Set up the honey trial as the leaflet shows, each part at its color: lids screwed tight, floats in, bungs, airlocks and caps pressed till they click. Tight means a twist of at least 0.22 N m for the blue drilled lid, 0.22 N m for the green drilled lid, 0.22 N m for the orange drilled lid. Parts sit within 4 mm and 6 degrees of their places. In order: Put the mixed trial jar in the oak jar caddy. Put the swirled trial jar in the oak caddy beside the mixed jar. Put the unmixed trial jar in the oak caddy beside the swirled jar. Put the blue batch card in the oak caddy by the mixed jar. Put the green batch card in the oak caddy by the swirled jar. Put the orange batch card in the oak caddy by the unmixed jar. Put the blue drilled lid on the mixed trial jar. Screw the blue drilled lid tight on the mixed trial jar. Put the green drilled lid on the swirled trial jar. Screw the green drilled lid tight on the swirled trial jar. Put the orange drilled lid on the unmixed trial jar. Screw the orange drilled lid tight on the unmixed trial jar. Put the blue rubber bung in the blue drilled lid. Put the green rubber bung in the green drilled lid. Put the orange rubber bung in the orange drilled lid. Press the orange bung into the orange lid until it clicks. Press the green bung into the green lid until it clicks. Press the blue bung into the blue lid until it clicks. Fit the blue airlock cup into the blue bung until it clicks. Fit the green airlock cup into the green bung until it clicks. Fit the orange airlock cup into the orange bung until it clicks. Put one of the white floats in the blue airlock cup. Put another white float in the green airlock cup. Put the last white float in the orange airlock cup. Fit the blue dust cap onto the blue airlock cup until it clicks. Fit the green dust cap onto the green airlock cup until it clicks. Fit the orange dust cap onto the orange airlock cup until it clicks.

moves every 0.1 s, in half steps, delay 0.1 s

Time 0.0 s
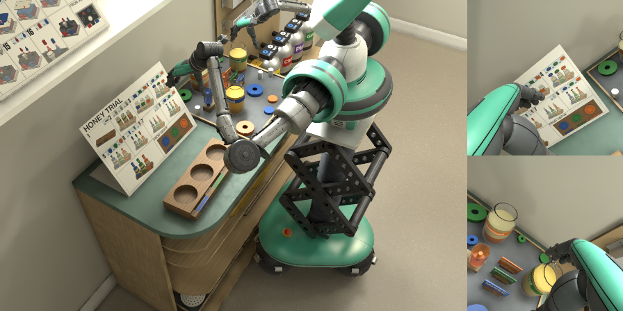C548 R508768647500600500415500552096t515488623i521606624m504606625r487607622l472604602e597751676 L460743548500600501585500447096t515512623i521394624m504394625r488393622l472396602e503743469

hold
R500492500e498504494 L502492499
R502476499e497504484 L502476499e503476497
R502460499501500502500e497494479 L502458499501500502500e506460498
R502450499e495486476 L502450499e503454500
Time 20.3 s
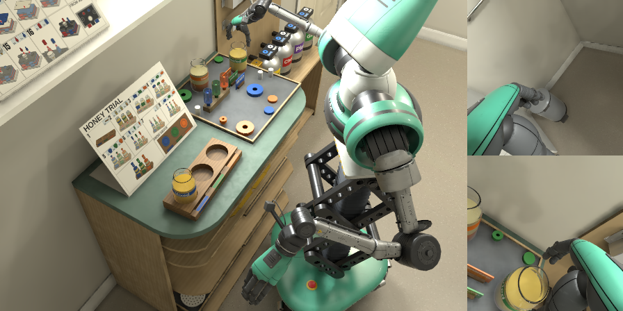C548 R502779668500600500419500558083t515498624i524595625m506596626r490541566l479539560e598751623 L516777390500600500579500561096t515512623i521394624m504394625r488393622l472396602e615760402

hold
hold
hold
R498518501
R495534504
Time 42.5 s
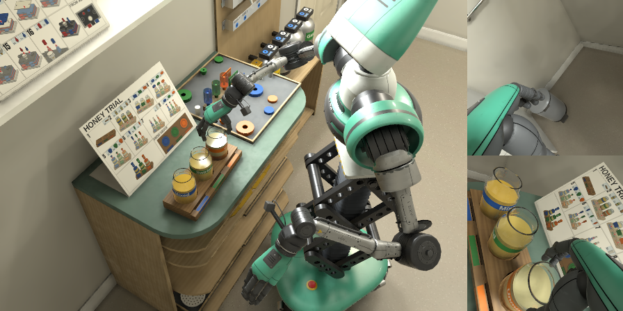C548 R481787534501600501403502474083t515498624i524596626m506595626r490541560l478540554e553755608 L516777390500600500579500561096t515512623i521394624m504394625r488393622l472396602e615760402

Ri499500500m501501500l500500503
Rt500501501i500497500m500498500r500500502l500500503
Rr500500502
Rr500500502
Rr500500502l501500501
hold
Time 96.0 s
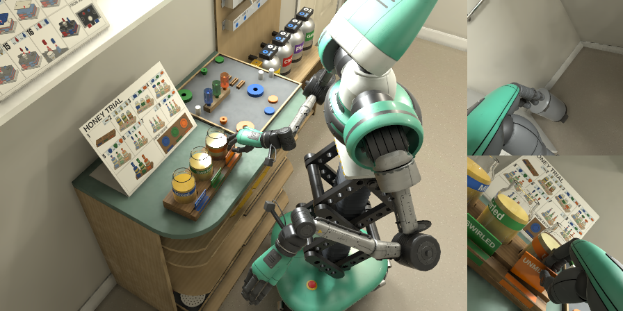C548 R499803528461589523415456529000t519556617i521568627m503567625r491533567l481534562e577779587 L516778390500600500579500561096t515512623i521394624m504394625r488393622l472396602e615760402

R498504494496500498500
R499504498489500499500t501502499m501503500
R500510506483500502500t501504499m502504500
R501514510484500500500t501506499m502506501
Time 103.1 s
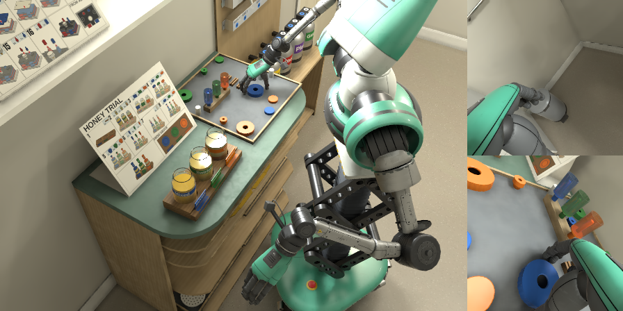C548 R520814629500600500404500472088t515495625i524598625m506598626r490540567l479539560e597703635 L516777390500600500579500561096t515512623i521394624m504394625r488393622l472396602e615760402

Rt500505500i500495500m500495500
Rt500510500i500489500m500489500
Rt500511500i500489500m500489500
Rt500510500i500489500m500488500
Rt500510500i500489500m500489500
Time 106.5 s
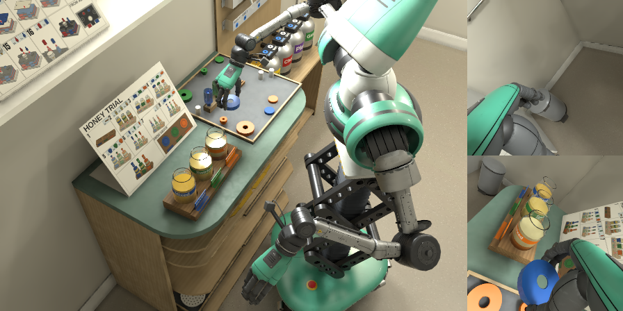C548 R491778565500600500442500419065t515506625i524586626m506586625r490542556l478542551e570724632 L516777390500600500579500561096t515512623i521394624m504394625r488393622l472396602e615760402

R457480399500472500500
R457482399501472502500
R456486401500472503500
R456490401498472501500
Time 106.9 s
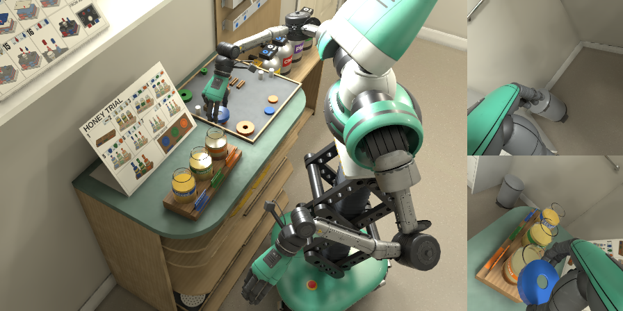C548 R482774543500600500460500408065t515506625i524586626m506586625r490542556l478542551e550738618 L516777390500600500579500561096t515512623i521394624m504394625r488393622l472396602e615760402

R456492401500472500500
R456494401500472500500t500519498i500490499r500501500
R457496399498472501500
R457498399500472503500
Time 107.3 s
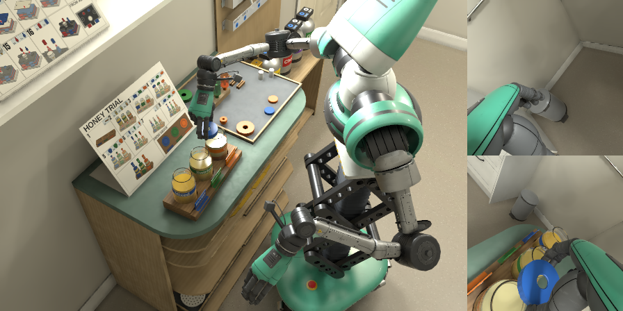C548 R472773522501600500481500402065t515506624i524586625m506586625r490542556l478542551e532741598 L516777390500600500579500561096t515512623i521394624m504394625r488393622l472396602e615760402

R456502401500472503500e440478398
R456504401498472501500
R454506402498474501500
R459510411500476503500
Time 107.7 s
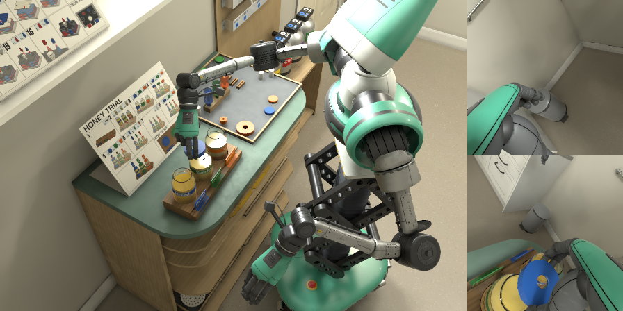C548 R462773500501600500503500400065t515506624i524586625m507585625r490543556l478542551e520735573 L516777390500600500579500561096t515512623i521394624m504394625r488393622l472396602e615760402

R466514428500480503500
R478516450498488501500
R488516474
R493512492500500503500
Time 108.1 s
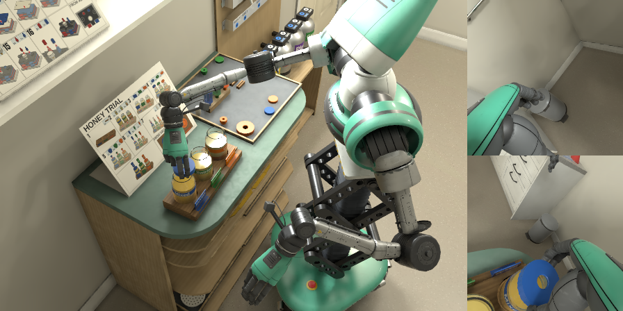C548 R456777485501600500516500401065t515506624i524586625m507585625r490543556l478542551e518729554 L516778390500600500579500561096t515512623i521394624m504394625r488393622l472396602e615760402

hold
hold
Rt502520499i499491500m499491498
hold
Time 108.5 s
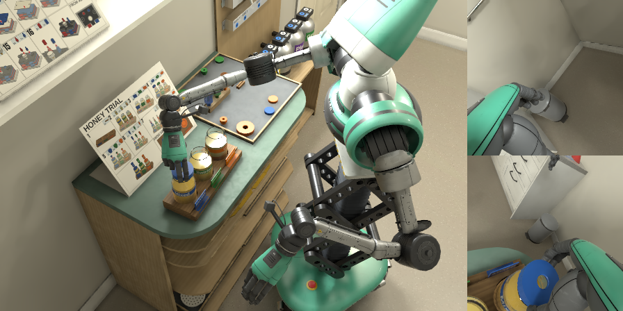C548 R456778485500600500515500401065t515506624i524586625m507585625r490543556l478542551e518729553 L516777390500600500579500561096t515512623i521394624m504394625r488393622l472396602e615760402

R498506501
R494518502
R494526502
R497524500
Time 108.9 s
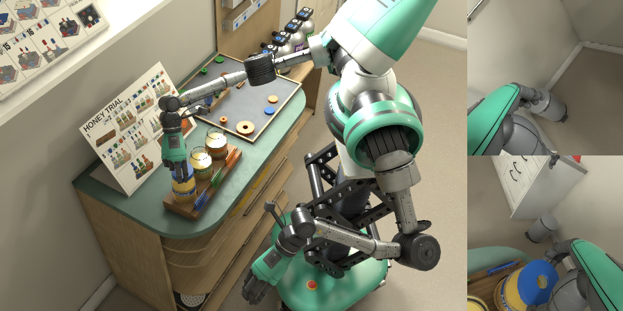C548 R455780485500600500515500401065t516506624i524586625m506585625r490543556l478542551e519730552 L516777390500600500579500561096t515512623i521394624m504394625r488393622l472396602e615760402

R500518500
hold
hold
R497502503500530500500t500523498i499489499m500489498
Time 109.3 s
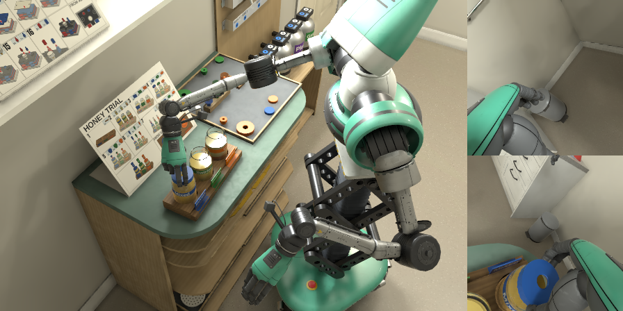C548 R455783485500600500515500401065t516506624i524586625m506586625r490543556l478542551e519730551 L516777390500600500579500561096t515512623i521394624m504394625r488393622l472396602e615760402

R497502503500560500500t500530497i499485499m500486498
R498502504500574500500
R497502503500576500500t500532496i498484499m500484498
R497502503498560501500i498483499
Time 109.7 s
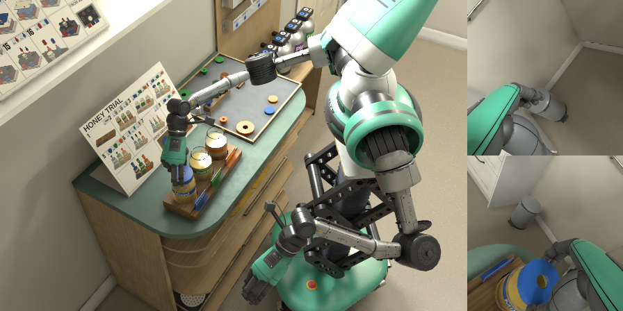C548 R455783486500600500473500404064t516507625i525586625m506586625r490543556l478542551e521737567 L516777390500600500579500561096t515512623i521394624m504394625r488393622l472396602e615760402

R498502501498538501500
R500500497500526500500e508522501
R499500496500522500500e528564468
R497502500500522500500e543586446
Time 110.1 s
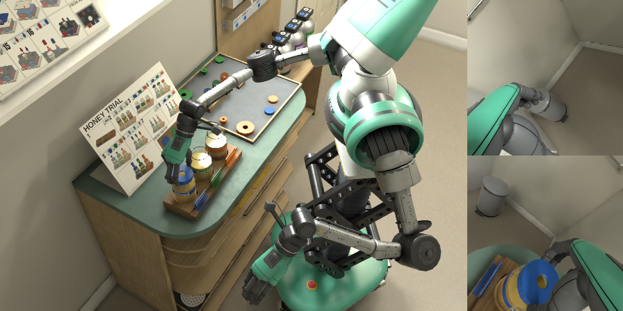C548 R455783485499600500447500415064t515506625i524585625m506585625r490543556l478542551e524744567 L516778390500600500579500561096t515512623i521394624m504394625r488393622l472396602e615760402

R497502503500524500500e547576438
R498504504500524500500e541556443
hold
R497504503503504500500
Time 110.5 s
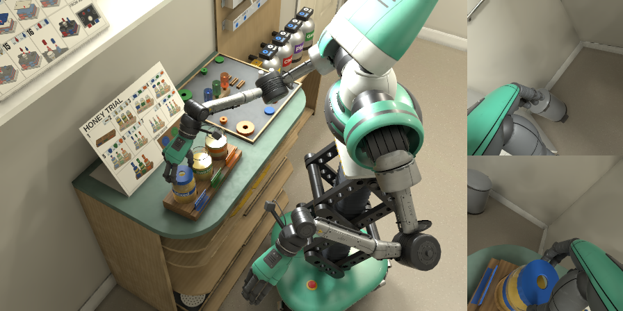C548 R455783485500600499434499425064t515506625i524585625m506585625r490543556l478542551e532756557 L516777390500600500579500561096t515512623i521394624m504394625r488393622l472396602e615760402

hold
R497504503500500500500
Rt501523498i499489499m500489498
Rt500507500i500497500m500497500
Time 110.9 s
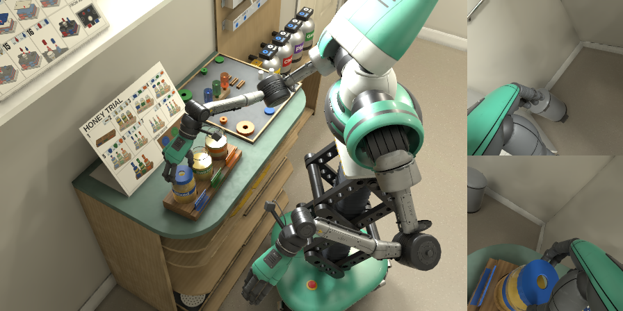C548 R454783486500600500433499426064t515506625i524585625m506585625r490543556l478542551e531756557 L516777390500600500579500561096t515512623i521394624m504394625r488393622l472396602e615760402

Rt500499500i500501500m500501500
Rt500499500i500501500m500501500
Rt499499500i500502500m500502500
Rt500498500i499502500m500503500
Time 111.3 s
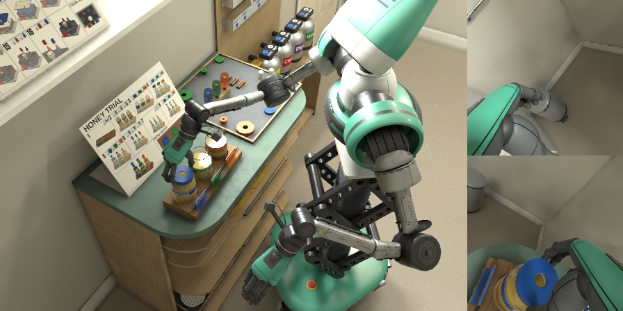C548 R454784486500600500433500426068t515504624i525588625m507586626r490543556l478542551e532756557 L516778390500600500579500561096t515512623i521394624m504394625r488393622l472396602e615760402

Rt500494500i499507500m500508500r500499502l500499501
Rt500495500l500499504
R502498499t500498500r500498506l500499503
Rr500499504l501499505
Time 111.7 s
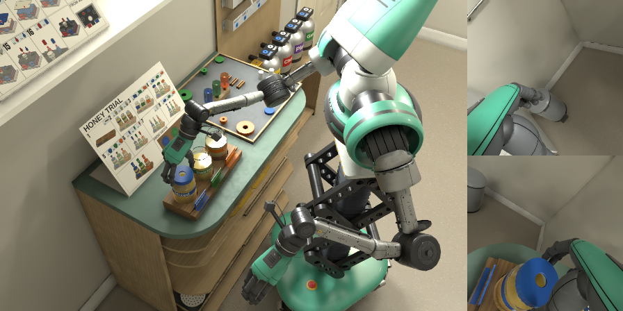C548 R454784486500600500433500426081t515498624i524594625m507594626r490541559l478541554e532756557 L516777390500600500579500561096t515512623i521394624m504394625r488393622l472396602e615760402

R502498499500492500500
R502500499500462500500r500500502l500500503
R501500502500432500500r500500502l500500502e478470490
R501498502500420500500r500500502
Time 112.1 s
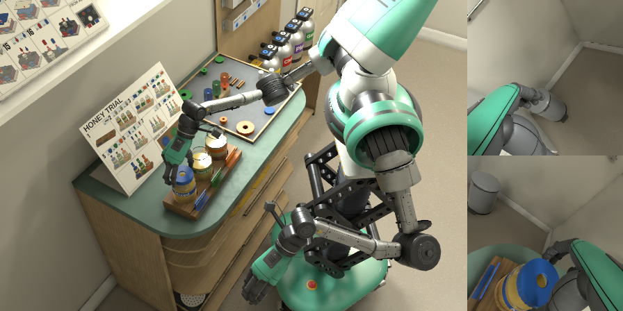C548 R455784486500600500455500411080t515499624i524594625m507594626r490541563l478540557e529753556 L516777390500600500579500561096t515512623i521394624m504394625r488393622l472396602e615760402

R502498499500420500500r500500502
R502498499500428500500r500500502l501500501e462424475
R502500499500436500500e463410466
R500498503500450500500
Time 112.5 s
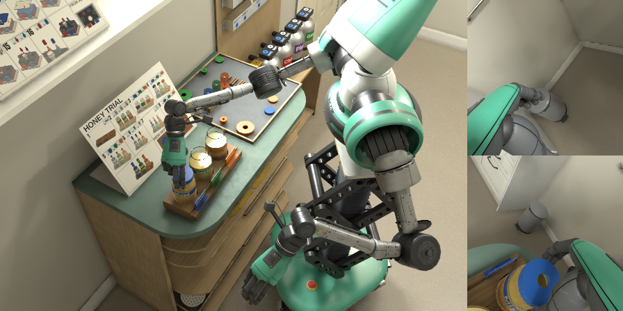C548 R455784485500600500509500400080t515499624i524594625m507594626r490541565l479540559e522737550 L516777390500600500579500561096t515512623i521394624m504394625r488393622l472396602e615760402

Rr500499501l500499501
R501498502500494500500
R500500503
hold
